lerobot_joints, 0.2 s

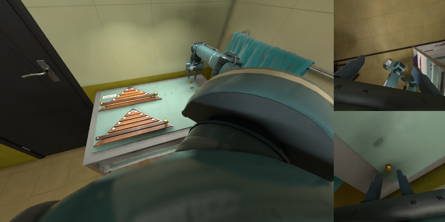R joints 56 70 -50 35 74 -76 23, 395 -747 59, 8 -15 -99, 88 48 0, 35. L joints 98 97 -78 121 -81 107 -123, 302 435 238, 1 0 -100, 52 -85 0, 110. Torso joints 265. Base. Head -51 48. Camera 79 -61 503, 42 -52 -75, -78 -63 0
{"right_j1.pos": 55.5, "right_j2.pos": 70.1, "right_j3.pos": -50.3, "right_j4.pos": 35.1, "right_j5.pos": 74.2, "right_j6.pos": -75.7, "right_j7.pos": 23.3, "right_grip.pos": 32, "left_j1.pos": 97.7, "left_j2.pos": 96.6, "left_j3.pos": -78.2, "left_j4.pos": 120.6, "left_j5.pos": -81.0, "left_j6.pos": 106.7, "left_j7.pos": -123.4, "left_grip.pos": 100, "t1.pos": 265.2, "forward.pos": 0.0, "left.pos": 0.0, "turn_left.pos": 0.0, "pan.pos": -51.1, "tilt.pos": 48.3}

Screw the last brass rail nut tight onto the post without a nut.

{"right_j1.pos": 55.4, "right_j2.pos": 70.2, "right_j3.pos": -50.2, "right_j4.pos": 35.4, "right_j5.pos": 74.2, "right_j6.pos": -75.6, "right_j7.pos": 23.6, "right_grip.pos": 32, "left_j1.pos": 97.7, "left_j2.pos": 96.6, "left_j3.pos": -78.2, "left_j4.pos": 120.6, "left_j5.pos": -81.0, "left_j6.pos": 106.7, "left_j7.pos": -123.4, "left_grip.pos": 100, "t1.pos": 265.2, "forward.pos": 0.2, "left.pos": 0.1, "turn_left.pos": 0.0, "pan.pos": -51.0, "tilt.pos": 48.3}
